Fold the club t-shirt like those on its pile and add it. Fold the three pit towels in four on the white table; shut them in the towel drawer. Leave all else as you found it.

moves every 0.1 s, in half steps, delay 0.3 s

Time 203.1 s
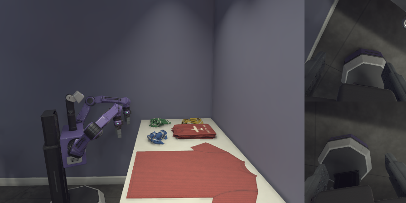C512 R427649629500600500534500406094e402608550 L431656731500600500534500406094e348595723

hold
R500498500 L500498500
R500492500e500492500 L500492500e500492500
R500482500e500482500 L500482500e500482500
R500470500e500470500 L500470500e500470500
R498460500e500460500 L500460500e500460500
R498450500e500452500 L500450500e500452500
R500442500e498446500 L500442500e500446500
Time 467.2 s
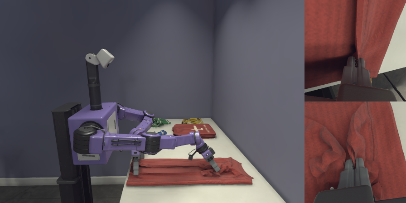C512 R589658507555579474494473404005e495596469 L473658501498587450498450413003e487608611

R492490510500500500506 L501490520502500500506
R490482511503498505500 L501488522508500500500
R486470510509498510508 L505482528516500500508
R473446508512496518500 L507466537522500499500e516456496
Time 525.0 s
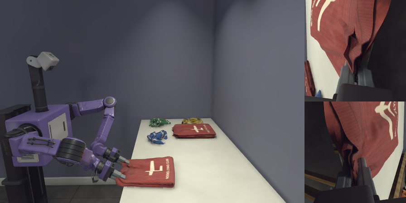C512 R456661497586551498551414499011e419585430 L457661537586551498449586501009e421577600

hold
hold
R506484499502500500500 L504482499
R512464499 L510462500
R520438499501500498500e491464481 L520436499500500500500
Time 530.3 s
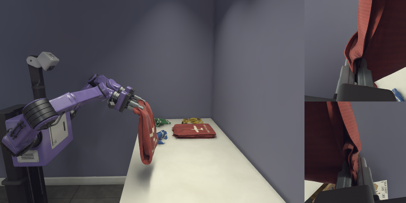C512 R486564495588547499547412499011e401544420 L487564537588547498453588501008e397537610

R499500504 B500500540
L499498504 B500500548
B500500555
R499498502 L499498502 B500500561
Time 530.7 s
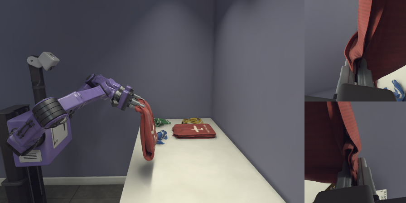C512 R487564506588547506547412502011e406544424 L485564548588547505453588497008e391537614

B500500567
R499498502 B500500572
B500500575
B500500578
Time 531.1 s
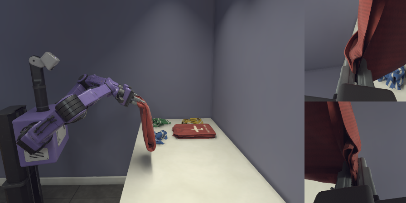C512 R487564529586547518546412509011e420544437 L478564570586547518454588490008e374537622

L498498500 B500500581
B500500583
B500500583
B500500582
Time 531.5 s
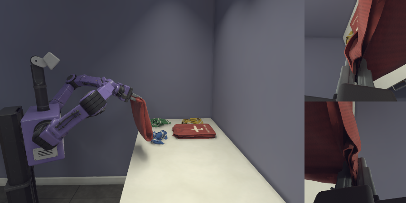C512 R478564568579547540542412520011e436544459 L460564605579547539457588479008e349537628

B500500580
L498500499500498500500 B500500578
B500500574
B500500570
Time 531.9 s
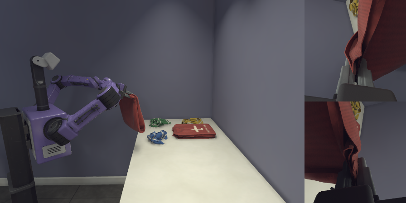C512 R461564602567547558536412530011e446544486 L434564634567547557464588469008e321537629

B500500564
B500500558
L501498498 B500500551
B500500544
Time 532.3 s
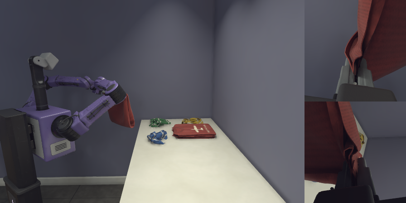C512 R439564627552547571528412537011e450544512 L405564653552547571472588462008e296537622

B500500537
R503500497 B500500528
L502500500 B500500520
B500500511
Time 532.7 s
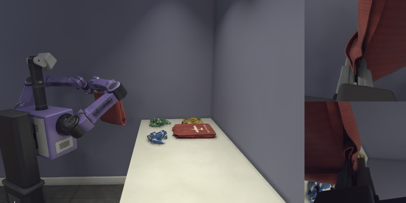C512 R421564642541547578523412541011e449544530 L384564661541547578478588458008e279537615

R503498497 L504500499 B502500503
B508500499
B519500499
B529500500
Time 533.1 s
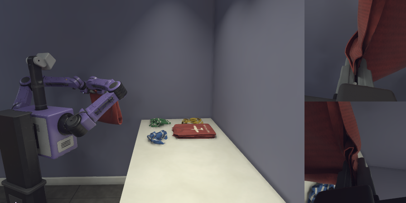C512 R414564646537547580520412542011e448544538 L377564664537547580480588457008e273537611

B539500500
B547500500
B555500500
B560500500
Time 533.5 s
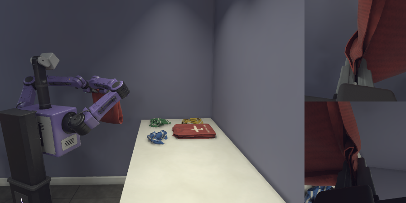C512 R418563651537546580520411542011e452544544 L380563669537547580480588457008e277537618

B564500500
B567500500
B568500501
B567500501
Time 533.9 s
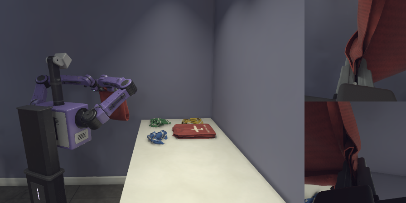C512 R429563676537547580520412542011e461544565 L391564694537547580480588457008e286537639

L500498498 B564500500
B560500500
R499498496 B555500500
B548500500
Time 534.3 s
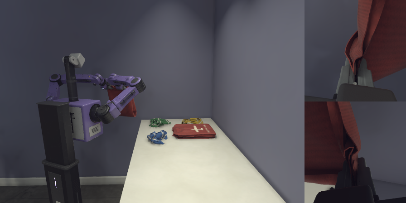C512 R441564703537547580520412542011e474544591 L404564721537548580480588457008e298537665

B540500500
R497496495500500498500 B530500500
B520500500
R496494493 B510500500
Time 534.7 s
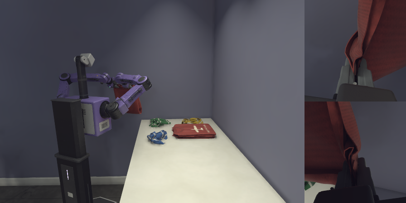C512 R451564724537547580521412542011e484544613 L414564742537548580480588457008e309537687

B504500497
B504500490
B509500479
R504502501 L505502503 B515500468
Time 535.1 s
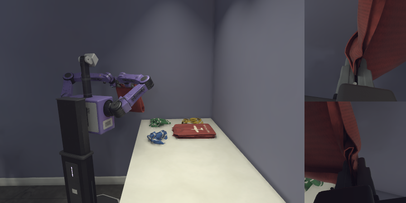C512 R454564731537547580520412543011e488544622 L417564749537548580480588457008e313537696

L508504506498502500500 B519499459
R507504503 B523499451
L503500497 B527499444
R501498496 L501498496 B530498438
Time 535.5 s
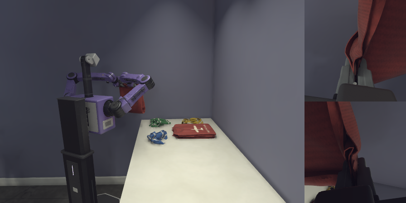C512 R465563728543547577523412541011e490544619 L429563749542547577477588459008e320537702

B533498431
R506500499 B535498427
L504500499 B537497424
B538497420
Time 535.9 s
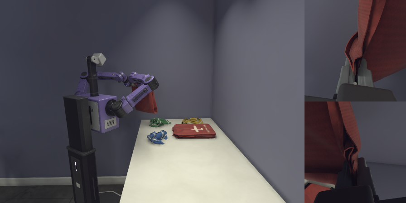C512 R492563720556547568530412536011e498544609 L460564747556548568470588463008e343537720

B539497420
B538497421
R500500498 B538497421
L500498498 B537497424
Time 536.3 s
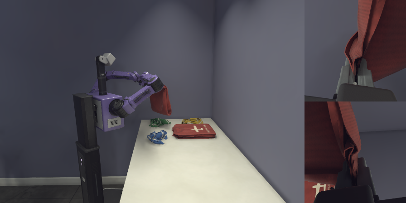C512 R526564703570547553537412529011e505544593 L501564736570548553462588471008e380537737

B535497428
B532498433
R498498499502502500500 B529498439
B526498445
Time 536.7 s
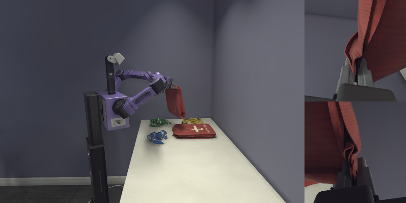C512 R555564678581547535543412519011e508544576 L539564716581548535456588481008e421537745

B523498453
R496498501500500500500 L496498501 B519499463
B514499472
B509499480
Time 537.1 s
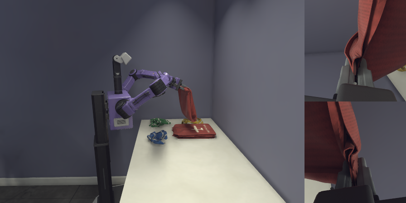C512 R572564654586547520546412510011e508544562 L563564695586548519453588489008e455537745

L493496504 B505499489
R495496503
L497498503
hold
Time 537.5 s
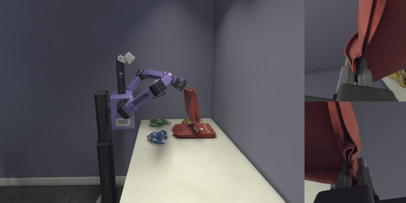C512 R578564644587547513547412507011e507544556 L573564685587548513453588492008e470537743

hold
R501500498
hold
hold
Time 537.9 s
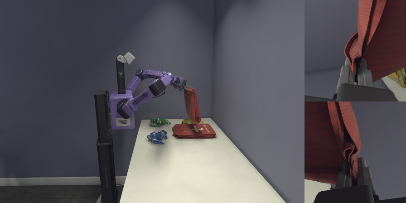C512 R578563644587547513546412507011e507543556 L572564685587548513453588493008e471537743

hold
B500500500
hold
hold
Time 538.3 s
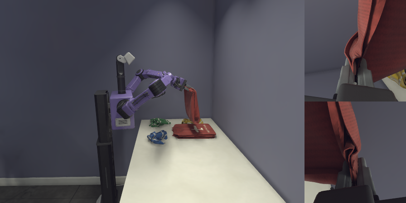C512 R578564643587547513546412507011e507544556 L573564685587548513453588493008e471537743

hold
hold
hold
hold
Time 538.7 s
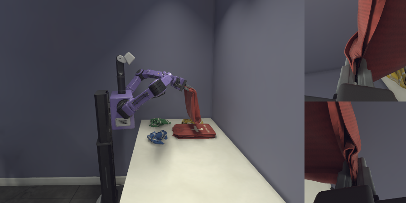C512 R578564643587547513546412507011e507544556 L573564685587548513453588493008e471537743

hold
R511500504500502500500 L515500503500502500500
R522500507500504498500 L530500507500504498500
R540502511500508498500 L554502510501508498500
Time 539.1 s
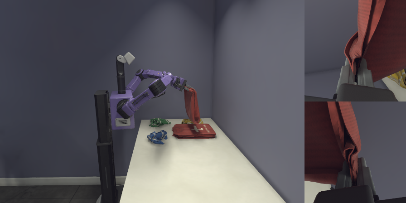C512 R578564643587547513546412507011e507544556 L573564685587548513453588493008e471537743

R551504515501510498500 L569504514501510498500
R559506517501512498500 L580506516501512498500e536530496
R561508516501512496500 L582508515501512496500e538534495
R563510514501514496500 L581510514501514494500
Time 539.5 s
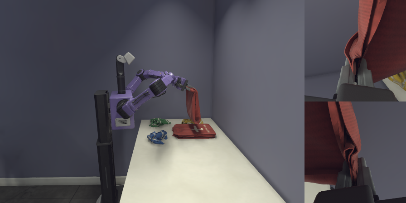C512 R582564645588547510546412506011e508543558 L578564686587547510453588494008e473538742

R564512511501514496500e522518550 L583512511501514494500
R565514507501514496500e522520548 L581516505501514496500
R568520502501512496500e523524544 L581520501501514496500
R570526500e521526536 L578526500501510496500
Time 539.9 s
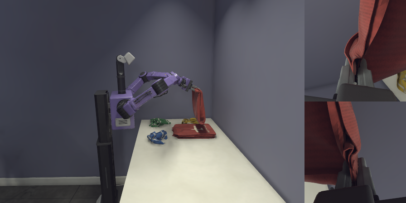C512 R593565647589545504545411502011e511544567 L592565688589546504454589497008e479543741

R569534498e520530530 L576534498501506496500
R566544499e518534523 L569542498501502496500
R561548498501500496500e517534521 L561548498
R547544499e514528517 L547544497
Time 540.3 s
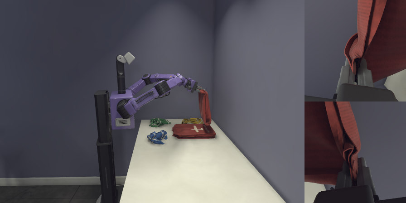C512 R605569648590544498544410499011e515548574 L605569689590544499456590501008e486548738

R533536498e511522512 L530536497499500496500
R516526498e508516506 L514526499
R506522499e507512504 L504522499
R500524500e504510499 L500524500
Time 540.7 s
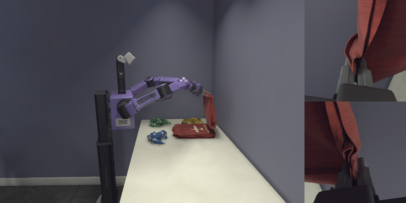C512 R615577648591543498542409499011e518553579 L616577689590543498457590501008e492554732

R498530500e506510499 L500530500
R500530500 L500528500
R498524500 L498524500
R492524500500500502500 L490524500501500504500
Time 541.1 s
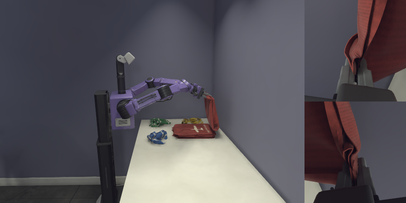C512 R616580648591542498542409499011e519556579 L617580689591542498458591501008e494556731

R479528499499500506500 L480530501501500506500
R467540500500500508500 L467540500502500508500
R457548500500502508500 L457550500502500508500
R451556501500502510500e502508481 L451556501500500510500e485506532
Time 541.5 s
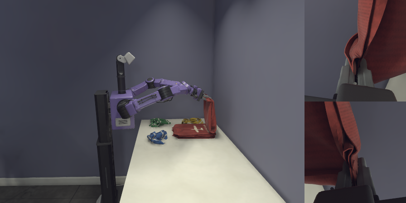C512 R616585648591542499542409499011e519557579 L616585689591542498458591500008e494557732

R447558500501500512500 L445558501501502512500e484508535
R443558501501500512500 L443558501501502512500
R442558499501500512500 L442558499501500512500
R441556502501500512500 L440556500501500512500
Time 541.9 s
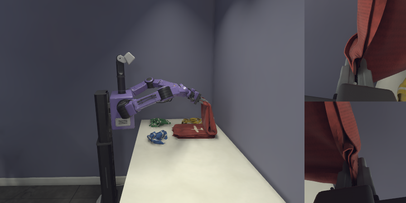C512 R608594648588547498547412499011e519557577 L609594689588547499453588501008e492557736

R440554500501500512500 L441554502501500512500
R441554502500502510500 L441554502501500512500
R441554502500502510500e500504492 L441554502500500510500
R441554502500500510500e503510493 L441554502500500510500
